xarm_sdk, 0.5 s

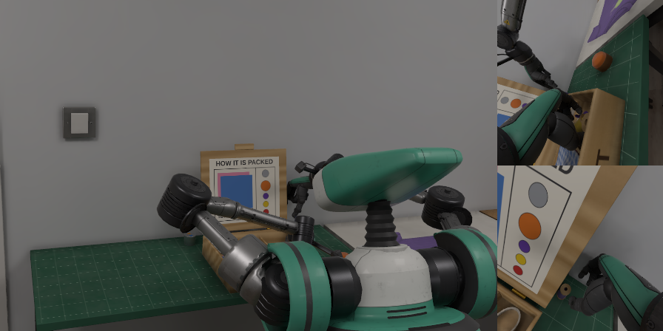R 759 -84 872, 6 22 -97, 98 15 9, 25, tips 15 19 125, 15 75 125, 6 44 74, -10 40 66, -21 39 59. L 535 -7 809, 42 13 -90, -69 68 -23, 21, tips 15 -21 124, 15 -72 125, 6 -43 74, -9 -40 66, -21 -39 60. Base. Camera -776 644 1502, 90 -34 -28, -33 -94 8
right.set_servo_cartesian([759.5, -84.4, 872.3, 174.6, -11.9, 99.8])
right.set_gripper_position(223)
right.move_thumb(15.2, 19.2, 124.7)
right.move_index(15.0, 75.0, 125.4)
right.move_middle(5.9, 43.8, 73.9)
right.move_ring(-9.8, 40.2, 65.7)
right.move_little(-21.2, 38.7, 59.2)
left.set_servo_cartesian([534.6, -6.9, 808.6, -165.7, 22.0, -129.1])
left.set_gripper_position(190)
left.move_thumb(15.3, -21.1, 124.1)
left.move_index(15.1, -72.1, 125.0)
left.move_middle(6.4, -43.0, 74.5)
left.move_ring(-9.5, -39.8, 66.4)
left.move_little(-20.6, -39.2, 59.8)
base.move(0.0, 0.0, 0.0)

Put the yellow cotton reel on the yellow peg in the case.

right.set_servo_cartesian([759.5, -84.2, 871.9, 174.6, -11.9, 99.8])
right.set_gripper_position(221)
right.move_thumb(15.3, 19.2, 124.7)
right.move_index(15.0, 74.4, 125.7)
right.move_middle(5.8, 43.9, 74.2)
right.move_ring(-9.9, 40.5, 65.4)
right.move_little(-21.0, 38.7, 59.3)
left.set_servo_cartesian([534.6, -6.9, 807.4, -165.6, 22.0, -129.1])
left.set_gripper_position(131)
left.move_thumb(15.3, -25.1, 124.1)
left.move_index(15.1, -68.1, 125.0)
left.move_middle(6.4, -43.1, 74.6)
left.move_ring(-9.5, -39.9, 66.5)
left.move_little(-21.1, -39.3, 59.3)
base.move(0.0, -0.1, 0.0)
